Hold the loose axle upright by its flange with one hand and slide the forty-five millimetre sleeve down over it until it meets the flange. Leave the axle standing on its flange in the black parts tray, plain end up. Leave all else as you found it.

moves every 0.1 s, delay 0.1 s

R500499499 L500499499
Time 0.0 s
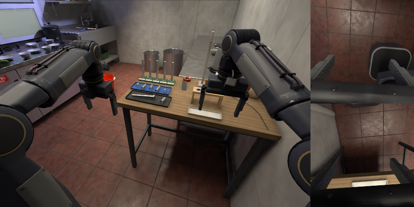C535 R554581350500600500405500532110e564548277 L444590364500600500595500468110e432542287

R500498499 L500497499
R501494499e500494501 L500493499e500494501
R501487499e501487500 L501487499e500487500
R501480499e501480500 L501481499e500480500
R500476499e499478501 L501476499e500478501
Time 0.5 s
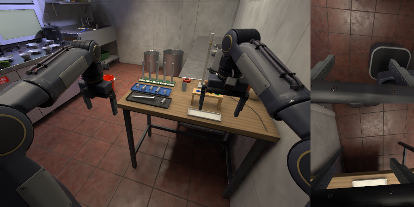C535 R554581350500600500405500532110e564549277 L444590364500600500595500468110e432542287

R500471499e498478502 L500471499e501477501
R500473498e499479502 L500472498e501478501
R501475498e500479501 L501475499e501478501
R501477499e500479501 L500477499e500478501
R501478499e500479501 L500478499e500478501
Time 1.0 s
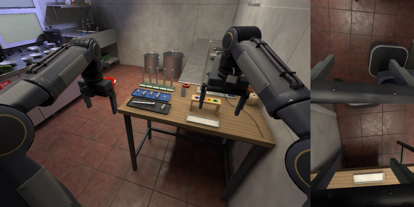C535 R554579350500600500405500532110e563550278 L444588364500600500595500468110e432543287

R500478499e500478500 L500477498e500478500
R500477498e500478500 L501477498e500478500
R500477498e500478500 L501477499e500478501
R501477499e500478501 L500477499e500478501
R501477499e500478501 L500476499e500478501
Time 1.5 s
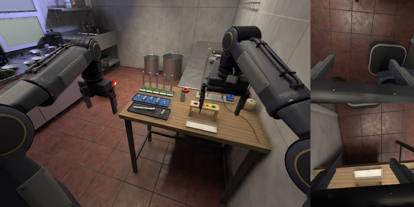C535 R553579350500600500405500532110e563550278 L444588364500600500595500468110e432543287

R500477499e500478501 L500477499e500478501
R500479498e500478500 L501479499e501478501
R501478499e500478500 L501479499e501478500
R501480499e501477499 L501480498e500478500
R500485499e502480498 L500485498e499480500
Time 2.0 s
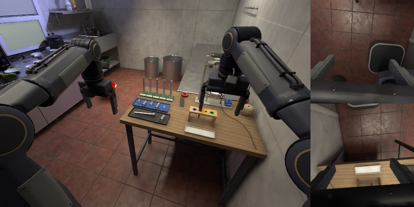C535 R554580350500600500405500532110e563549277 L444589364500600499595500468110e432542287

R500493498e502488499 L500492499e500489500
hold
hold
hold
hold
L505505507501494499484
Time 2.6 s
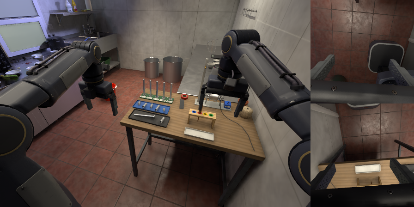C535 R554581350500600500405500532110e564548277 L444590364500600499595500468110e432542287

L510513517503488499460
L517523529504480498460
R501499499 L521529537505474497460
L524533543506471496500
L524534544507471495460
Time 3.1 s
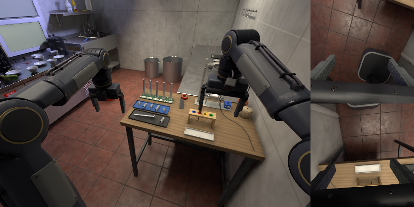C535 R554581350500600500405500532110e564548277 L450599375502600504600498494099e434543295

L524534544507471495460
L524534545506470494472
L524534544506470493500
L524534544506470492500
L524533544506471492500
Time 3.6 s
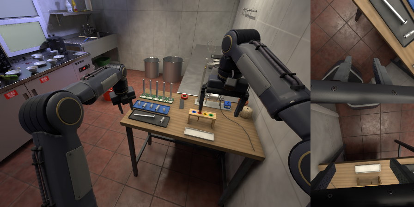C535 R554581350500600500405500532110e564548277 L462618398506599516589487545042e443550312

L524533545505471491500
L524533544505471490500
L524534545505471490500
L524533544505471489500
L525533544504472489500
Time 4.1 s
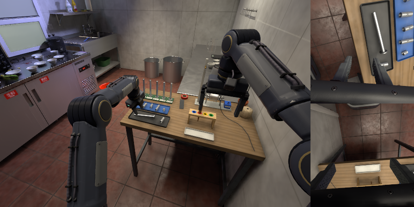C535 R554581350500600500405500532110e564548277 L474636421510596528552472581042e454564329

L521532539504478491500
L518533533503484493500
L512528524502491496500
L508520515502496498500
L504510507
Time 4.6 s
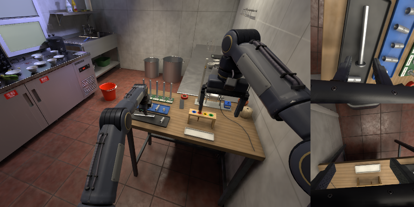C535 R553581350500600500405500532110e564548276 L484653440512593535516463592042e463586342

L502502502501500500500
hold
hold
hold
hold
L500498498
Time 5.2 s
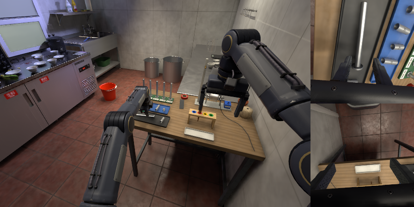C535 R553581350500600500405500532110e564548276 L485656442512592537515462591042e465590344

L500498497
hold
hold
L500498499
hold
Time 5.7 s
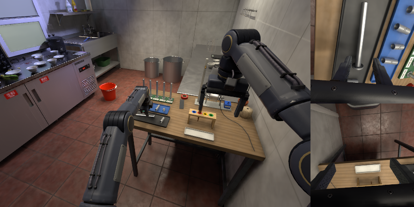C535 R553581350500600500405500532110e564548276 L485656442512592537515462591042e464589344

L497503501500501500480
L492510505500502500500
L488516507500503500500
L489518507
L493517504500501500500
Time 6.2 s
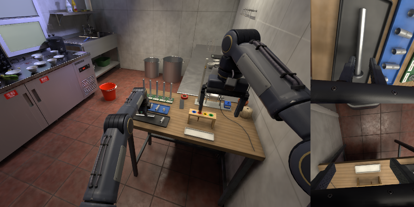C535 R554581350500600500405500532110e564548276 L482660444513592536518462591022e463594346

L497515502500501500500
L500511501
L501510500
L501507499
hold
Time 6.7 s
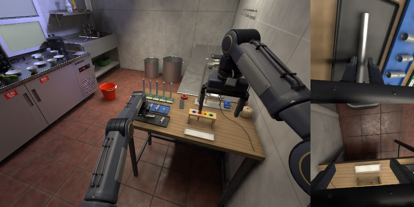C535 R553581350500600500405500532110e564548276 L481668446513592536519462591022e463601348

hold
hold
L500499498500500500478
hold
hold
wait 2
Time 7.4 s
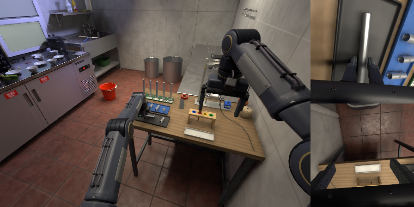C535 R553581350500600500405500532110e564548276 L481668446513592536519462591015e463602348

hold
hold
hold
L500484496501501500500
L500471493502503500500
L506464489504511498500
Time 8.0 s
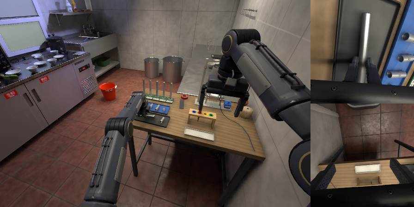C535 R553581350500600499405500532110e564548276 L481663445514592536521461590015e462596346

R500500498501501501490 L512471486506520497500
R499505502502505503500 L517480486508526496500
R499512506503509506468 L519488486509529496500
R498521512505515511500 L520493486509529496500
R498528516507521514462 L520492487511529496500
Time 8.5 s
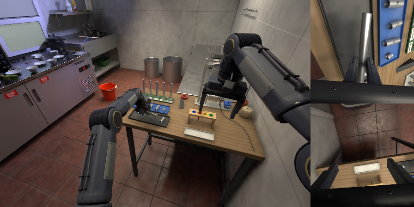C535 R553584352494600503409494541092e565548275 L488655439534586537550450570015e454585342

R498530518507524516500 L520491487512528496500
R497530519507524518481 L520491486513527496500
R497531520506524519500 L520491486515527495500
R497531520505524520500 L520491486516526495500
R497531520503523520500 L519492486517525495500
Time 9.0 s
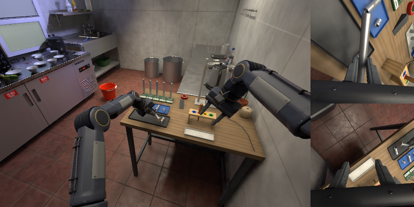C535 R551600362470593521439464571051e573548271 L498651433558574534570433526015e443584341

R498530519502522521500 L520492486518524494500
R498530519501521522500 L519492486520524494500e477520502
R498530519500521523500 L519491486521523494500
R498529519499519523500 L518490486521521494500
R498529519499518524500 L519491485522520493500
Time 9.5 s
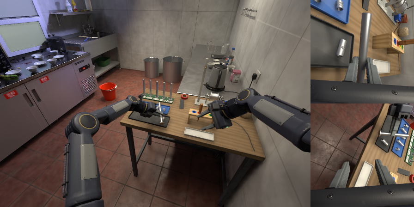C535 R550618374447575540492449586051e582553274 L509647425579555526561428467015e430593341

R498529519498517525500 L519491485523519492500
R498530518497516526500 L519491486524518491500
R499529518496515526500 L518490486524517491500
R499529518495514527500 L518490485525515491500
R499528518494512527500 L518490485526514491500
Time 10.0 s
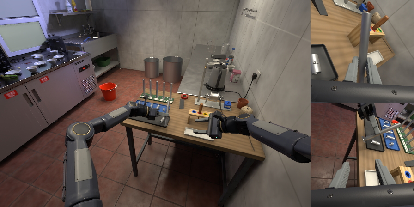C535 R549632383432552552534459585051e592564281 L518643419592534518536442427015e425604342

R499527518494510527500 L518491486526513490500
R498527517494509527500 L517491486527511490500
R496526519494508527500 L516491486527510489500
R486523523495507521500 L515491486525509490500
R477519527497505514500 L514492488522508491500
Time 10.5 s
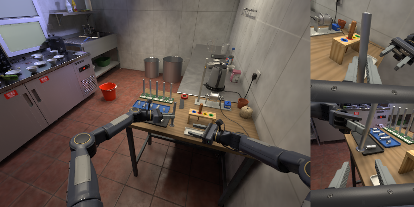C535 R547646393424524560560493580051e603588291 L526639412599510509511479403015e423620343

R474512524499502507500 L510493490516506493500
R480506516 L506495493510504495500
R489501507 L503497495505502497500
R496499501500501500500 L502498497
R500498499
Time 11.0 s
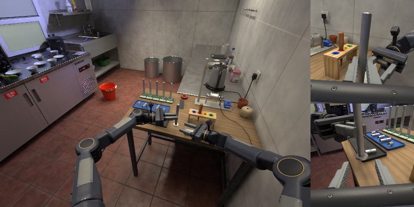C535 R538651402423518562563500578051e598600300 L530637409600500502502500400015e426629344

R500499499
R499500500500500500496
R492501505
R485502510500500500495
R481503512
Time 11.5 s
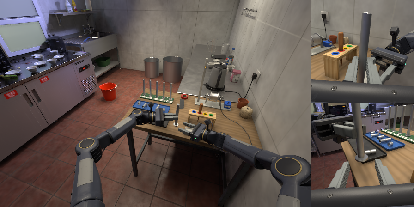C535 R535652405424518562563500578046e596602302 L530637409600500502502500400015e426629344

R482503512
R484502511
R487501509
R493500504
hold
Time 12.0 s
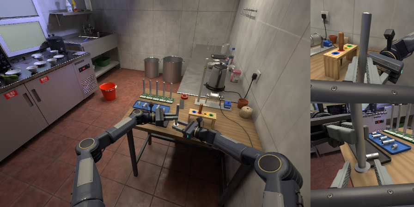C535 R528653410424518562563500578046e590605306 L530637409600500502502500400015e426629344

hold
R500499499501500500460
R500499499500500500460
R500499499500500500460
hold
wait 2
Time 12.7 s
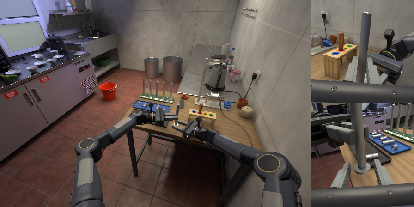C535 R528653410424518562563500578046e589605307 L530637409600500502502500400015e426629344

hold
R500499498500500500460
R501499498500500500468
hold
hold
R500499499
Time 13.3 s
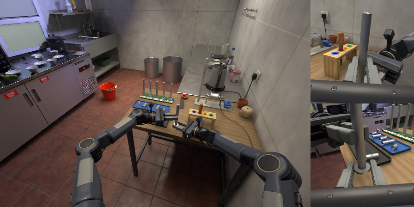C535 R528653410424518562563500578031e589605307 L530637409600500502502499400015e426629344

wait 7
R501498497
hold
hold
hold
L500499500501500500520
hold
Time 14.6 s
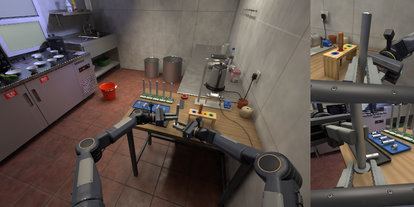C535 R528653410424518562563500577031e589605307 L531637409600500502502499400015e427629344

hold
hold
L500500498
hold
R500498499
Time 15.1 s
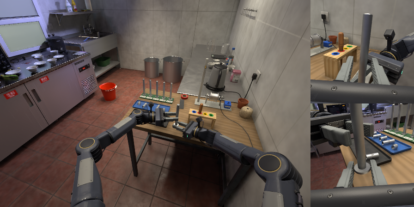C535 R528653410424518562563500578031e589605307 L530637409600499502502500400035e427629344

hold
hold
L486499498
L471499498500499501500
L459500501498497504500
L458501504496494508504
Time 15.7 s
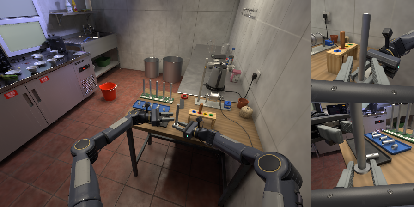C535 R528653410424518562563500578031e589605307 L520637409600502504504499400035e419628341

L472504509492490513500
L489506513489485518500
L498508515488483521500
L498508516488481522500
L496507516489480521500
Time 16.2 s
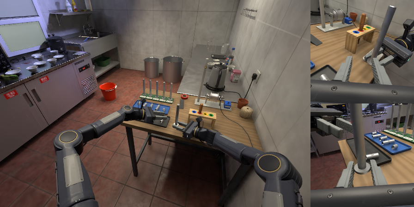C535 R528653410424518562563500578031e590605307 L513641416590535525532486406039e416605338

L495506516490479520500
L494506516490478519500
L494506515491477519500
L494506514492476518500
L493506514493476518500
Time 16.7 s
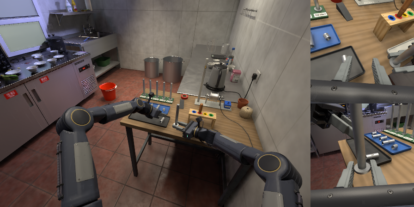C535 R528653410424518562563500578031e589605307 L509645425558567546569489429039e437577336

L493510513494478516500
L494516510495481514500
L496522505497488509500
L499522501499495504500
L499516499
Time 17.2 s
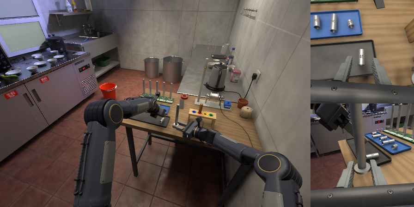C535 R528653410424518562563500578031e589605307 L507653430531578554587500450039e458571335

hold
hold
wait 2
L503507502500498500495
L505516505500497500500
L506521505
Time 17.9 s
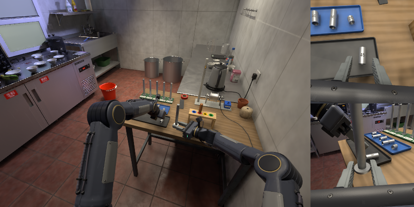C535 R528653410424518562563500578031e589605307 L507656430530579554587500451039e460573336

L504518505500498500500
L502514503
L502512501
L501510500
L501509500
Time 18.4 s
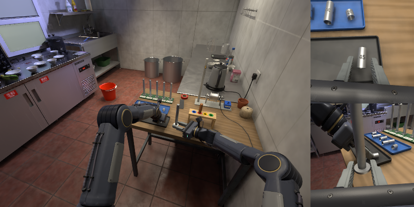C535 R528653410424518562563500578031e589605307 L509665433529579555589500454034e464579339

L500505500
hold
hold
L500499498500500500466
hold
L500498499
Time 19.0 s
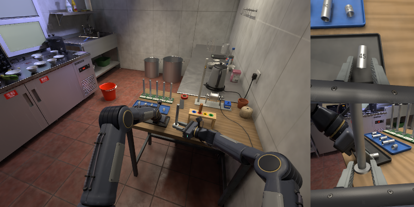C535 R528653410424518562563500578031e589605307 L509668433529579554589500454034e464581340

hold
hold
hold
hold
hold
L499485497
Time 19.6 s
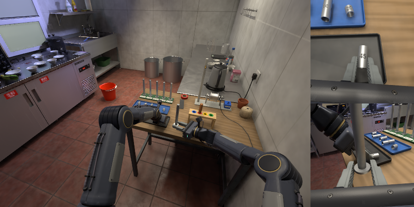C535 R528653410424518562563500578031e589605307 L509668433529579554589500454019e464581340

L498471495500499499500
L498458492497495495500
L499459489493491490500
L500464489489487485500
L500472489487484481500
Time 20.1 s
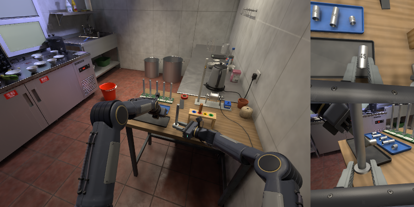C535 R528653410424518562563500578031e589605307 L509652430531579552592489462019e461572335

L500477489486482480500
L500478488485482480500
L500478488485483481500
L500477489484483481500
L501478488483483482500
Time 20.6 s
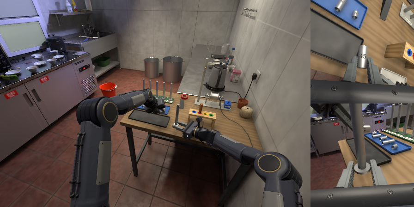C535 R528653410424518562563500578031e589605307 L509639424545579542586448504019e454566331

L500477489483483483500
L500477489482483484500
L500477488481483484500
L501478488481483484500
L500477488480483484500
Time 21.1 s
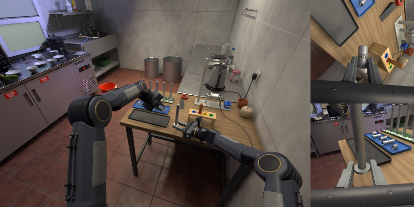C535 R528653410424518562563500578031e589605307 L509629419556576533563436544019e451563328

L500477488479484485500
L500477488479485486500
L500476488478484487500
L500477488477484488500
L501477488477485488500
